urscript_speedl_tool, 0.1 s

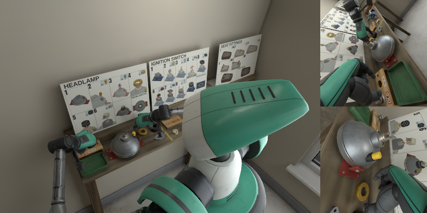R -53 849 835, -3 89 45, -100 0 -8, 44, tips 15 7 124, 15 87 125, 6 44 74, -10 40 66, -22 39 60. L -291 773 616, -27 90 33, -72 4 -70, 18, tips 15 -24 124, 15 -70 126, 7 -43 74, -10 -40 66, -22 -39 59. Base. Camera 901, 3 63 77, 100 -5 0

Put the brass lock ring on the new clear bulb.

speedl(in_tool([0.021, 0.006, 0.072, 0.00, 0.00, 0.00]), a=5) # right
rq_move(139) # right
set_thumb([0.000, 0.000, 0.000]) # right
set_index([0.000, 0.000, 0.000]) # right
set_middle([0.000, 0.000, 0.000]) # right
set_ring([0.000, 0.000, 0.000]) # right
set_little([0.000, 0.000, 0.000]) # right
speedl(in_tool([0.000, 0.000, 0.000, 0.00, 0.00, 0.00]), a=5) # left
rq_move(208) # left
set_thumb([0.000, 0.000, 0.000]) # left
set_index([0.000, 0.000, 0.000]) # left
set_middle([0.000, 0.000, 0.000]) # left
set_ring([0.000, 0.000, 0.000]) # left
set_little([0.000, 0.000, 0.000]) # left
set_base([0.000, 0.000, 0.00])
